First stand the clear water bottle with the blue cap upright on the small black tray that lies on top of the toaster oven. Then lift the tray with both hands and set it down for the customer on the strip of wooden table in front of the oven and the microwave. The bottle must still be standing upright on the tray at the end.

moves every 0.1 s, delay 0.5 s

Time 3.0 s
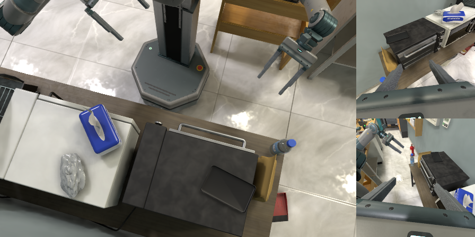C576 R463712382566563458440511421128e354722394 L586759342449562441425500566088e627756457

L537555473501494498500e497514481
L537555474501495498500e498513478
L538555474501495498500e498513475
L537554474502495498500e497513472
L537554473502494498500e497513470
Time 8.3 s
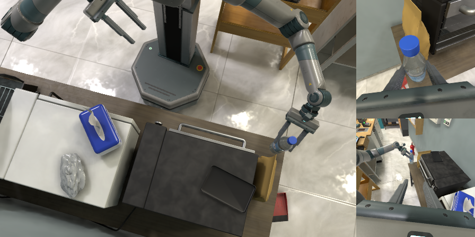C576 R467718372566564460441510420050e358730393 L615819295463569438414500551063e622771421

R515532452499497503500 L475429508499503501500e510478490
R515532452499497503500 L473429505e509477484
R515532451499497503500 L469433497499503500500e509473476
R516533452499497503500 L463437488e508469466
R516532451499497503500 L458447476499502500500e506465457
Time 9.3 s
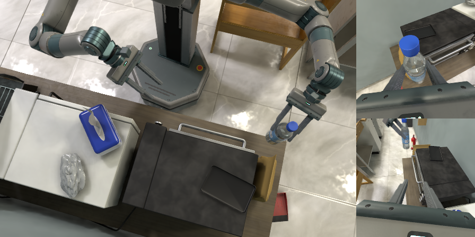C576 R480745332564569467449505414050e374746386 L594766298459569440418500557063e632752416

R513532454498497502500 L451493450
R510533456498497501500 L451495450499501500500
R505531462497498500500 L455497454
R502527470497498499500 L461496460
R500519480 L471496471
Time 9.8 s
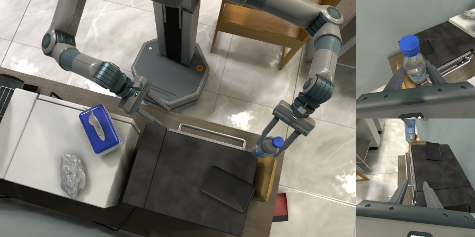C576 R487759311563572470453504412050e386748382 L575754280457568441419500559063e633732397

R499512488498499499500 L481495481499500500500
R500505495 L490495491
R500501499
hold
hold
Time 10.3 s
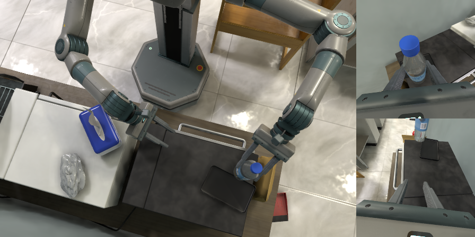C576 R491773294563572471458501409050e398749378 L556753260456568442420500560063e626710376

hold
hold
hold
R499498503 L500496503
R498497504 L499496504
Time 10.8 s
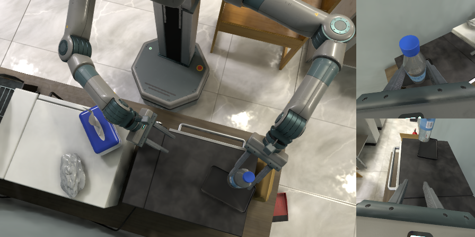C576 R491776290564571471459500409050e400750378 L552753255456568442420500560063e622706370

R498497504
hold
L499496503
hold
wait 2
Le499504497
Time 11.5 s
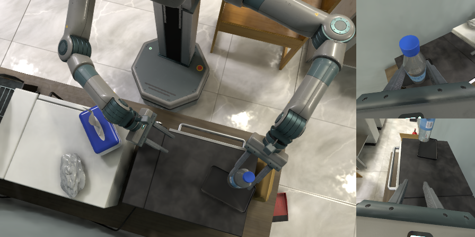C576 R491776291564571471458500409050e400750378 L552752255456568441420500560063e622706370

hold
Le499508496
hold
Le499508496
hold
Re504499499 Le498509497
hold
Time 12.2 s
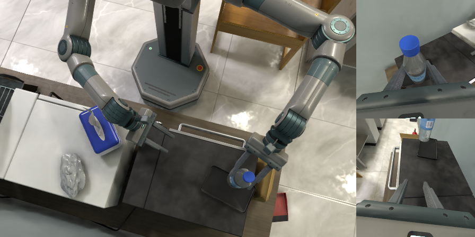C576 R491776291564571471458500409050e399750378 L551752255456568442420500560063e622706370

Le499508496
hold
Re504500499 Le498509496
hold
Re504499500 Le497510496
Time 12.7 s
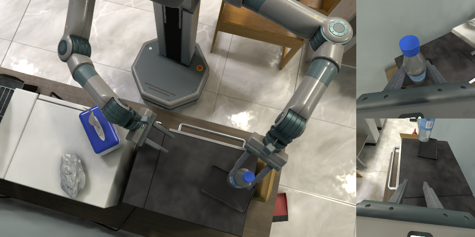C576 R491776291564571471458500409050e399750378 L551752255456568442420500560063e622709370

hold
Re505499499 Le497510496
hold
Re504499499 Le497510496
hold
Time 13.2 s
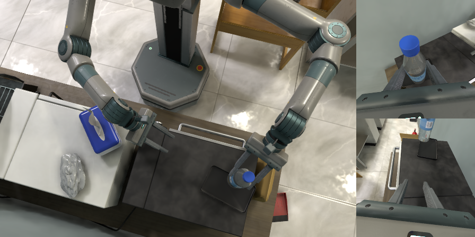C576 R491776291564571471458500409050e400750378 L551752255456568442420500560063e622712370

Le496512497
hold
Le496513496
Le496514496
Le495517495
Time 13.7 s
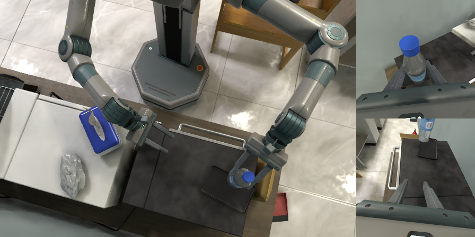C576 R491776291564571471458500409050e400750378 L551752255456568442420500560063e622715369

Le495517495
Le495519496
Le494520495
Le493523495
Le491525493
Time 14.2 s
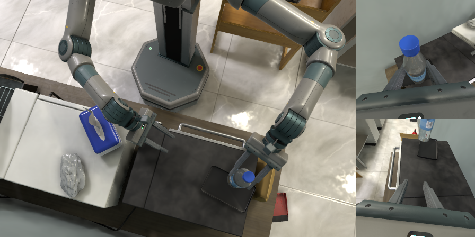C576 R491776291564571471458500409050e400750378 L551752255456568442420500560063e621719369

Le489528492
Le487532492
Le485534491
Le482536490
Le479538489
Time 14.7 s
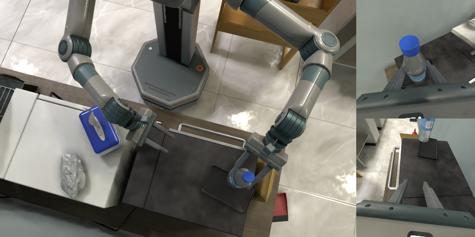C576 R491776291564571471458500409050e400750378 L551752255456568442420500560063e620726368

Le476538488
Le473538487
Le471537486
Le475529488
hold
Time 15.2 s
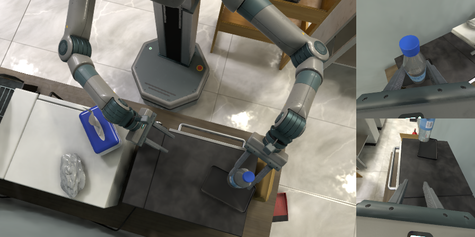C576 R491776291564571471458500409050e400750378 L551752255456568442420500560063e616737366

hold
hold
hold
L496499499
L492503494
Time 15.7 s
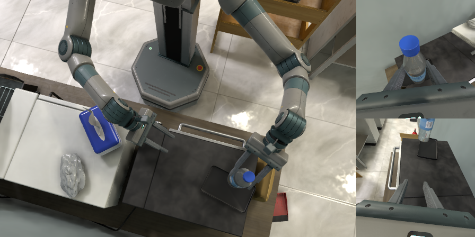C576 R491776291564571471458500409050e400750378 L552752255456568442420500560063e606752362

L486509487
L483515483
L485518487
L491518493
L496516499
